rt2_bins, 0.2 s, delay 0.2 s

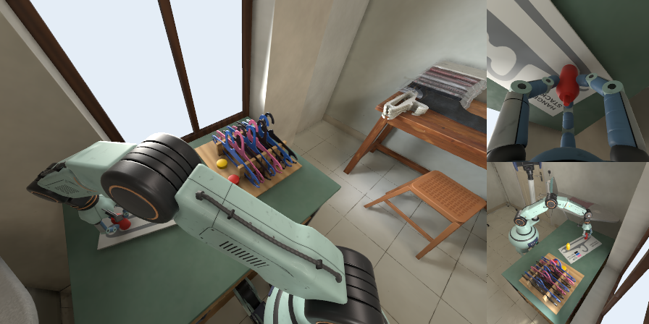R 509 358 71, 7 -3 -100, 2 100 -3, 30, tips 0 -23 146, 21 11 146, -20 12 146. Base. Camera 40 163 668, 52 -40 -75, -61 -80 0

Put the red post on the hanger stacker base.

0 128 128 128 128 128 38 227 128 128 128 128 128 128 127 127 128 128 128 128
